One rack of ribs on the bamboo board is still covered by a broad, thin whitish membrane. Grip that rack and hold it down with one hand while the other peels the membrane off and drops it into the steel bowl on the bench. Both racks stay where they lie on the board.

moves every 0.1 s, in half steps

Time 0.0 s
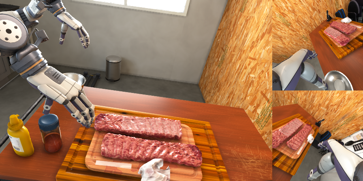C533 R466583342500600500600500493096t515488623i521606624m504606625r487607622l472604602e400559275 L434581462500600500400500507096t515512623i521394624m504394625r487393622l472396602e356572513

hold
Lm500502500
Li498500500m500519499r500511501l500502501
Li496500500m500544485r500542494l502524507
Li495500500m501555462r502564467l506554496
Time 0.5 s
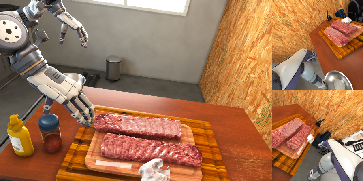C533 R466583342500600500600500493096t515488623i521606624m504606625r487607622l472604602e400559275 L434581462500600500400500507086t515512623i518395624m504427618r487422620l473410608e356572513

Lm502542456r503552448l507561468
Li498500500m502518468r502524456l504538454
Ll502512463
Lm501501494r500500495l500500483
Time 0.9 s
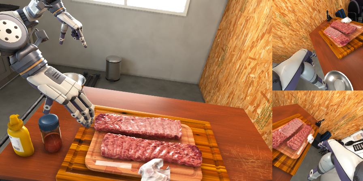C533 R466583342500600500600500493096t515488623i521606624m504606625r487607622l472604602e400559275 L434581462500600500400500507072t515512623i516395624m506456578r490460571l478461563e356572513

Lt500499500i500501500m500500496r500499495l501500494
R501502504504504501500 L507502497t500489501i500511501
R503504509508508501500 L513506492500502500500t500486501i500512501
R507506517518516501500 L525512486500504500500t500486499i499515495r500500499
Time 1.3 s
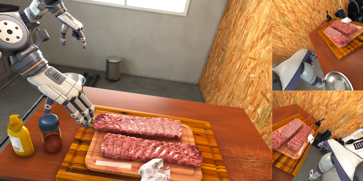C533 R466584343500600504599501489096t515488623i521606624m504606625r487607622l472604602e400560276 L436582461500600500400500508055t515501624i516406625m506456575r490459566l479461559e358574512

R512510526526526502500 L535516481500504500500t500489493i500514488
R515512535534532503500 L540518478500504500500t500487485i500514483
R514514539538538504500 L540518476500504500500t500489485i500505491
R516514539540542504500 L540516478500506498500t500496491i500503494
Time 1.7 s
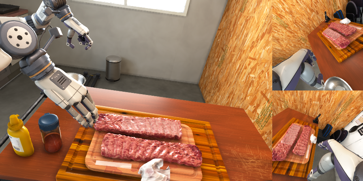C533 R469586351501596528594508467096t515488623i521606624m504606625r487607622l472604602e402563279 L444586456500600500401500511032t516485610i515421610m506456575r490460566l479461559e367580508

R516514539541542507500 L538516478500506498500t500499498i500500499
R516512539541544509500 L538516478t500499498i501502498
R518512539543548509500 L540518478500504500500
R518514539543548509500 L540518478500506500500
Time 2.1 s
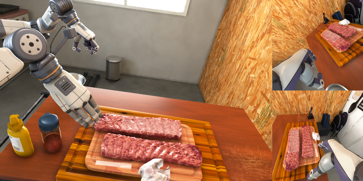C533 R472588359507586550581524447096t515488623i521606624m504606625r487607622l472604602e404569283 L451588453500600500401500514030t516484608i516423608m506456575r490460566l479461559e375584504

R519514535543546511500 L540518478500506498500
R517512531539544512500 L540518478500504498500
R516510529539546512500 L540516476498504498500
R516512529539546512500 L538516478498504498500
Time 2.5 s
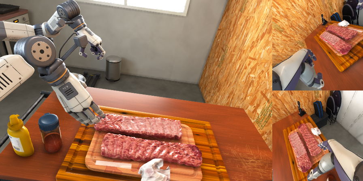C533 R477590367522568570555550433096t515488623i521606624m504606625r487607622l472604602e406575288 L460592448501600500402501518030t516484607i516423608m506456575r490460566l479461559e381588499

R516512527539546512500 L538518478500504500500
R516516525538546514500e503538529 L540518478500506500500
R514516525540550517500 L540518476500506498500
R514516525538550518500 L540516478500504498500
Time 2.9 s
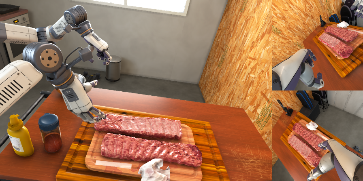C533 R480592372538554575530570435096t515488623i521606624m504606625r487607622l472604602e406582294 L467595444501600500402501521030t516484607i516423608m506456575r490460566l479461559e387590493

R513516522538548518500 L538516478500504500500
R511518520536546518500 L540516478500504500500
R511518518535546520500 L540518478500506498500
R511518518535548520500 L540518478500506498500
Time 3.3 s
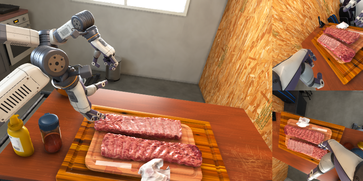C533 R483595376556541572501587450096t515488623i521606624m504606625r487607622l472604602e407587300 L475599439501600500403501525030t516484607i516423608m506456575r490460566l479461559e393591488

R509520518535548520500 L540518478
R505522519535548522500 L538516478498504498500
R506520515533546522500 L538516478500504498500
R503522517533546524500 L540516478500506498500
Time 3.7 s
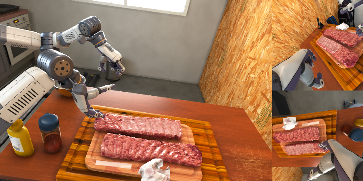C533 R486599380574535557472594480096t515488623i521606624m504606625r487607622l472604602e406592306 L484603434502600500404502528030t516484607i516423608m506456575r490460566l479461559e397592482

R504522515533548524500e498516524 L540518478
R501526516532548526500e499510518 L540518478500504500500
R501524516532548526500 L538516478500504500500
R497526518532548526500 L540516476500506498500
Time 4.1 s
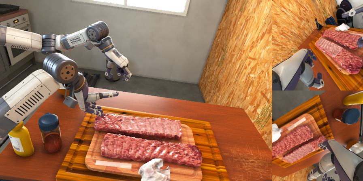C533 R486604382584538538454588514096t515488623i521606624m504606625r487607622l472604602e406595310 L492606430502600499405502531030t516484607i516423608m506456575r490460566l479461559e402592475

R497524518532548526500e497512520 L538518478500506498500
R495526519530546527500e498506514 L538518478498504498500
R495524519530546527500 L538516478498504498500
R493526521530546529500 L540518478500506500500
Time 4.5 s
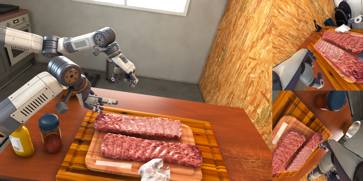C533 R486609385586546522449574544096t515488623i521606624m504606625r487607622l472604602e405597314 L499609426503600499406503534030t516484607i516423608m506456575r490460566l479461559e406592469

R490526523532548529500e498506514 L540516478
R490526523530546529500e498504510 L535514481500504498500
R491524521530546529500e498508514 L529512484
R488524524529546531500e498506514 L518508489500502498500
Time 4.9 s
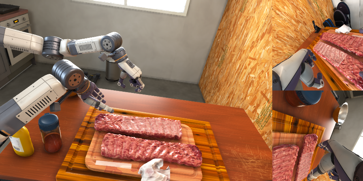C533 R483615389578563504457548576096t515488623i521606624m504606625r487607622l472604602e405599318 L507613421503600499407503537030t516484607i516423608m506456575r490460566l479461559e410590461

R488520524528544529500e501500508
R488520526528542529500e501496504
R485520528527542531500e504492503
R485520530529544533500e506490503
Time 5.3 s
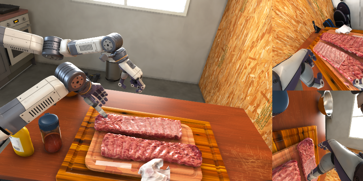C533 R480620394562578496476525594096t515488623i521606624m504606625r487607622l472604602e405599319 L507613421503600499407504538030t516484607i516423608m506456575r490460566l479461559e411590460

R487518530529546535500e504490503
R487516528527542533500e504490501
R490512525522536528500e502492500
R493508521519528521500e504492499
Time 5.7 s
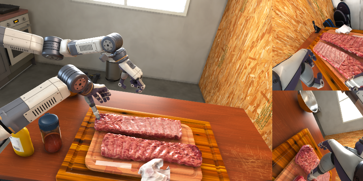C533 R477624400543590496500505600096t515488623i521606624m504606625r487607622l472604602e406597320 L507613421503600499407504538030t516484607i516423608m506456575r490460566l479461559e411590460

R493506515514520516500e505490497
R497504508509512509500e503490492
R499502504
hold
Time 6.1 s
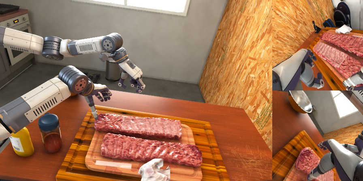C533 R476624402537593497507500600096t515488623i521606624m504606625r487607622l472604602e406595319 L507613421503600499407504538030t516484607i516423608m506456575r490460566l479461559e411590460

R500500500500500500500
hold
R500502500 L500502498
R502508500 L500508490
R504520499 L500516478
R508536499 L498526463
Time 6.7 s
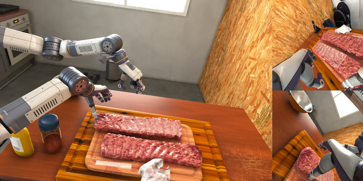C533 R476626402537593497507500600096t515488623i521606624m504606625r487607622l472604602e406595319 L507614419503600499407504538030t516484607i516423608m506456575r490460566l479461559e411591460

R510548500e498506502 L497534455
R511552498e500502500 L498538449
R511550498e498504502 L496540449
R508544499500502500500e499504504 L496540451
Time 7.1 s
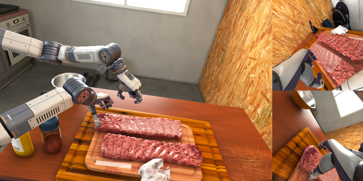C533 R479636401537593497507500600096t515488623i521606624m504606625r487607622l472604602e406597320 L506622409503600499407503538030t516484607i516423608m506456575r490460566l479461559e411594455

R506538501e502498502 L496540453
R504528501e502496500 L496540461
R502522498t500505501i500495501m500495500r500495500l500497502e500498498 L499540469
Re500498498 L499540480
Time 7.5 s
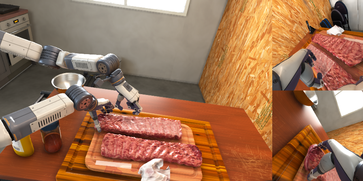C533 R479642401537593497508500600096t515489623i521604625m504605625r487606622l472604603e406596320 L506630402503600499407503537030t516484607i516423608m506456575r490460566l479461559e411598450

Ri500493501m500495500r500495500l500497502 L498542486
R500500500t500506500i500493500m500495500r500495500l500496502 L499542492
Rt500506500m500495500r500495500 L499538492
Rt500506500i500494500m500495500r500495500l500497502 L499532494
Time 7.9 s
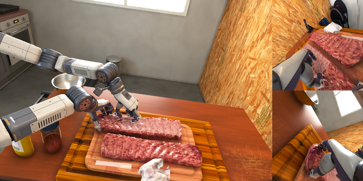C533 R479643401537593497508500600088t515495624i521598625m504599625r488598622l472599605e406596320 L506638399503600499407504538030t516484607i516423608m506456575r490460566l479461559e410601448

Rt500507501i500492501m500495500r500495500 L499524496
Rt500508501i500492501m500495500r500495500l500498501 L500518498
Rm500495500r500495500l500495502 L500514500
Rt500502500i500498500m500495500r500495500l500495502 L500510500
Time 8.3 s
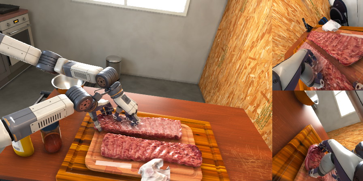C533 R479643401537593497508500600082t515498624i521595625m504596625r488592622l472595607e406596320 L506642399503600499407504538030t516484607i516423608m506456575r490460566l479461559e410603447

Rt500501500m500495500r500495500
Rm500495500r500495500l500492501
Rt500505501i500496501m500499500r500499500l500499501
Rt500511501i500493501m500498500
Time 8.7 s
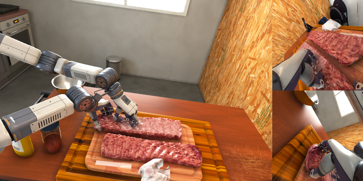C533 R479643402537593497508500600084t515497624i521596625m504594625r488588622l472587609e406596320 L506643399503600499407504538030t516484607i516423608m506456575r490460566l479461559e409603447

R500502498t500515501i499491501m500497500
Rt501515501
R502504500i499492501m500496500l500499500
R502506500t501512500m500495500r500499500
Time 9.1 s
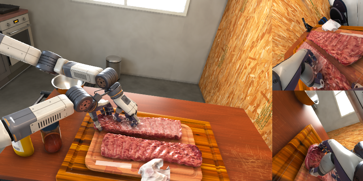C533 R479643401537593497508500600076t515503625i521593625m504594625r488589622l472590609e406596320 L505642398503600499407504538030t516484607i516423608m506456575r490460566l479461559e409603447

Ri500492500
Rl500499500 L502500500500502502500
Rt500512500i500492500m500495500r500498500
Ri500492500m500494500r500497500l500498501
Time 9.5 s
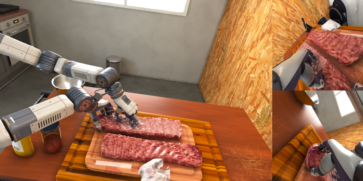C533 R479643401538593497508500600074t515504624i521591625m504593625r488588621l472589609e406596320 L506642399503600499408503538030t516484607i516423608m506456575r490460566l479461559e410602447

L500502500
Rt501512500i500492500r500497500l500498500
Rt501513500m500495500r500497500
Ri500492501m500495500 L502502500
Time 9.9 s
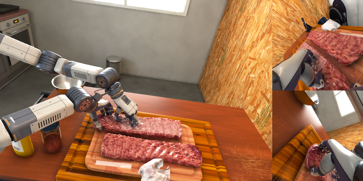C533 R479643402538593497508500600071t515504624i521590625m504592625r487586621l472586609e406596320 L505643399503600499408503538030t516484607i516423608m506456575r490460566l479461559e410602447

L502504500
Rm500495500l500499500
L500504500
L500506500t501499500
hold
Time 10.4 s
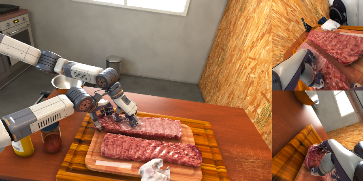C533 R479643402538593497508500600071t515505624i521589626m504591625r487586621l473585609e406596320 L505643399503600499408503538029t516484607i516423608m506456575r490460566l479461559e410603447

L502504500
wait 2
L504504499t500494500i500505500
L507504497
L509504495i500505500
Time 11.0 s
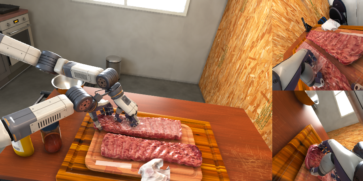C533 R479643402538593497508500600070t515505624i521589626m504591625r487586621l473585609e406596320 L506643399503600499408503538026t516482607i516425608m506456575r490460566l479461559e410602447

R502506498r500498500 L509504495i501505500
L509504495i501505500
L509504495i501505500
L511504496t500502499i500505500
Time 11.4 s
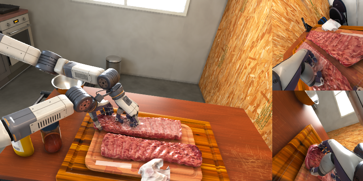C533 R479643401538593497508500600070t515505624i521589626m504591625r487586621l473585609e406596320 L507643398503600499408503538020t516479607i517432608m506456575r490460566l479461559e411602445

L511504496i500505500
L511504496i500505500
L511504496t500501500i501505500
L511504496i501505500
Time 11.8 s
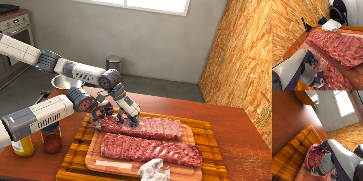C533 R479643401538593497508500600070t515505624i521589626m504591625r487586621l473585609e406596320 L508643398502600499408503538020t517482606i518438607m506456575r490460566l479461559e411600443

L511504494i501504500
L511504494i500504501
L511504496i500504501
L509504497i500504501
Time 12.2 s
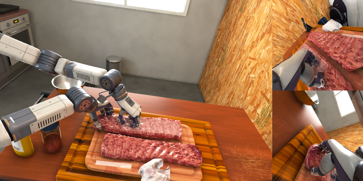C533 R479643401538593497508500600070t515505624i521589626m504591625r487586621l473585609e406596320 L510643397503600499408503538018t517483607i519444608m506456575r490460566l479461559e412599441

L509504497i500505500
L511504496i500505500
Li501504499
L507504497i501504499
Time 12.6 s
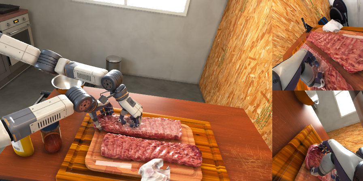C533 R479643401538593497508500600070t515505624i521589626m504591625r487586621l473585609e406596320 L511643396503600499408503538016t517483607i519449608m506456575r490460566l479461559e413598440

Lt499496499m500500499r500500499
L506504499t500491498i501505497m500500497r500500497l500500498
Lt500487497i501507495l501500497
Lt500489497i501507495m500500497r500500497
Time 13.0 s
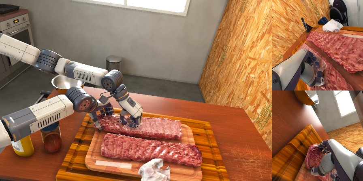C533 R479643401538593497508500600070t515505624i521589626m504591625r487585621l473585609e406596320 L511643396502600499408503538007t518477606i521455604m506456572r490460564l479461558e413598439

R502506500 Lt500490497i501506497m500500497r500500497l501499497
Rt501512500 Lt500492497m500500497r500500497
Lt500493498m500500497r500500497l500500498
Lt500494498m500500497r500500497l500500498
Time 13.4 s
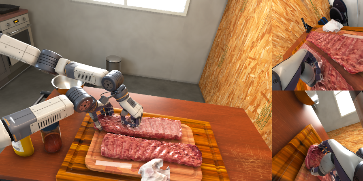C533 R480643401538593497508500600070t514505624i521589626m504591625r487585621l473585609e406596320 L512643396503600499408503538000t518468605i521456605m506456569r490460561l479460555e413598439

Lt500495498m500500497l500500498
Lm500500497r500499497l500499498
Lt500496497m500500497l500499498
Lm500500497
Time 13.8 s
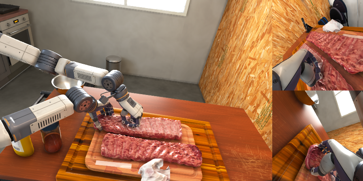C533 R479643401538593497508500600070t514505624i521589626m504591625r487585621l473585609e406596320 L511643396503600499408503538000t518466605i520455606m506456565r490459558l479460552e413598439

L502502500m500499498r500499499l500499499
L502496500t501496497
L504490501r500499499
L506484499r499499499
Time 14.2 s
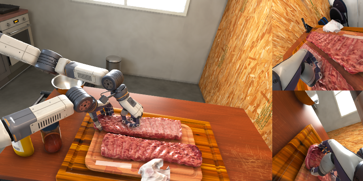C533 R480643401538593497508500600070t514505624i521589626m504591625r487585621l473585609e406596320 L511643396503600499408503538000t518465605i520454606m506455563r490458557l478459551e413598439

L506480499498500498500t501496497i502507494
L506472499497500495500r500499499
L510464502495498491500
L514456500496500487500
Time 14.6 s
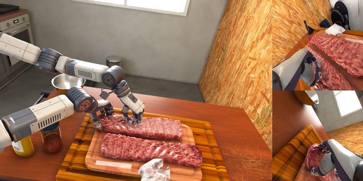C533 R480643401538593497508500600070t514505624i521589626m504591625r487585621l473585609e406596320 L513638396505600497408506538000t517465606i520454607m506455563r490457556l478459551e413597440

L516454501494500487500
L516450501494500485500
L516452501494500487500
L512464500496500489500
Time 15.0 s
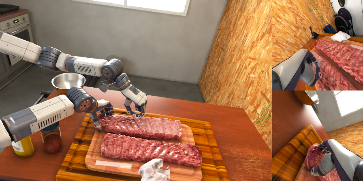C533 R480643401538593497508500600070t514505624i521589626m504591625r487585621l473585609e406596320 L516627396516599493409517537000t517465606i520454607m506455563r490457556l478459551e413596443

L508476499497500493500
hold
L504496501
hold
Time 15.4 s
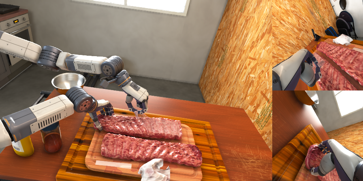C533 R480643401538593497508500600070t514505624i521589626m504591625r487585621l473585609e406596320 L517624396519598492409520537000t518465606i520454607m506455563r490457556l478459551e414595444

hold
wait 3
L502504498
hold
hold
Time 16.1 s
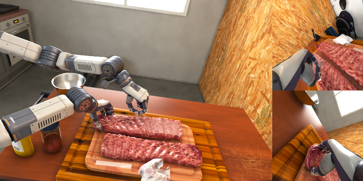C533 R480643401538593497508500600070t514505624i521589626m504591625r487585621l473585609e406596320 L518624396519598492409520537000t518465606i520454607m506455563r490457556l478459551e414595443

hold
L502490500498500498500
L504478501499500496500
L508456501497500493500
L510438502497500491500
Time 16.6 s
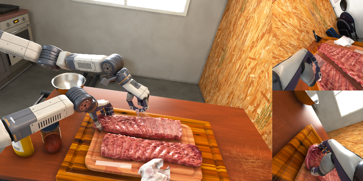C533 R480643401538593497508500600070t514505624i521589626m504591625r487585621l473585609e406596320 L518621396520597491410522537000t518465606i520454607m506455563r490457556l478459551e414594444

L512428500496500489500
L512424500496500489500
L514422500496500489500
L514422502496500489500e509466508
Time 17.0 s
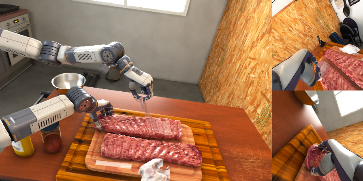C533 R480643401538593497508500600070t514505624i521589626m504591625r487585621l473585609e406596320 L521606396527595488412530536000t518465606i520454607m506455563r490457556l478459551e415589445

L514424502496500489500
L512424502496500489500
L507424505494500489500
L502426512494500487500
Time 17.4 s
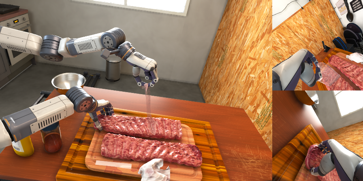C533 R480643401538593497508500600070t514505624i521589626m504591625r487585621l473585609e406597320 L523588396536592485415539535000t518465606i520454607m506455563r490457556l478459551e417583446

L489430529496502489500
L475438544497506493500
L457454566500512500500
L442472580503516505500
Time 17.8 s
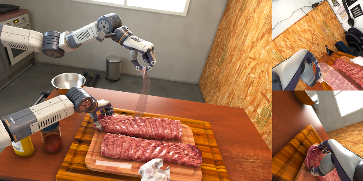C533 R480643401538593497508500600070t514505624i521589626m504591625r487585621l473585609e406597320 L519575404540590482418544537000t518464605i520454606m506455563r490457556l478459551e415582454

R500506500 L433486586503516507500
L431494586503514507500
R500504500 L432498582503514507500
L455500553503510507500
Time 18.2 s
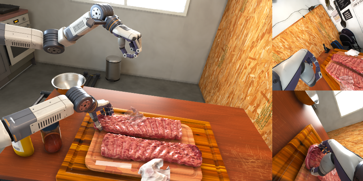C533 R479644401538593497508500600070t514505624i521589626m504591625r487585621l473585609e406597320 L507573419535592481421540545000t518464605i520454606m506455563r490457556l478459551e408585470

Li501504496
L498504500
Li501503497m500500499l500499500
Lt500503500i500499500m500499497r499499498l500499498
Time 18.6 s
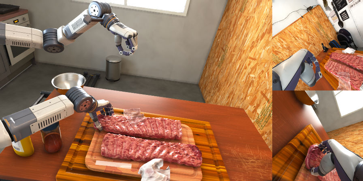C533 R480643401537593497508500600070t514505624i521589626m504591625r487585621l473585609e406597320 L502573424533592480421538548000t518464605i520453606m506455563r490457556l478458551e407585472

R500504500 Lt500505501i500497501m500500499r499500500l500499500
Lm500501503r500501502l501501502
Lt500502500i500499500m500502505r500501504l501502504
Lt500496498i501504497r500501503
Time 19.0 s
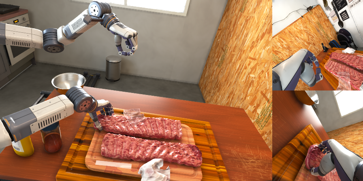C533 R479643401538593497508500600070t514505624i521589626m504591625r487585621l473585609e406597320 L502573424532593480421538548000t518469606i520451607m507456564r490458557l478459552e407585472

Lt500493497i501507496m500500501r500500501l500500501
L502508500498498502500t500497499i500500499m500500502r500500501l500500501
L502522502497496506500t498506502i498486503m500500505r500501504l500500502
L504546503494492511500t499516503i497476503m500501507l501503504
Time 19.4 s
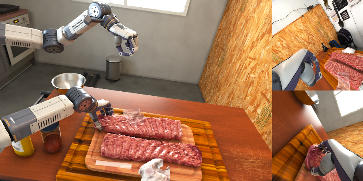C533 R479643401538593497508500600070t514505624i521589626m504591625r487585621l473585609e406597320 L502575424531593480420537547000t518466605i520450606m507456568r490458560l478460554e407586472

L507570505489488516500t498517502i496477502m500500506r500500504l501502504
L509594508486484522500i497481500m500500504r500500503
L509608508484480526500
L509614508483480528500t500502500i499495500r500500502l500500501
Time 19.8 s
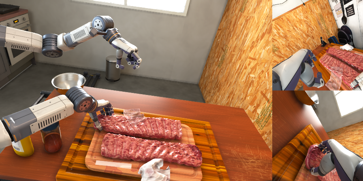C533 R479643401538593497508500600070t514505624i521589626m504591625r487585621l473585609e406597320 L503592425520594474411529535027t516482607i516424607m506457574r490459564l479462558e404592472

L509618508481478527500r500500501
L509616508483480528500r500501501l500499501
L509618509483480528500r500501501
L509610508484480526500
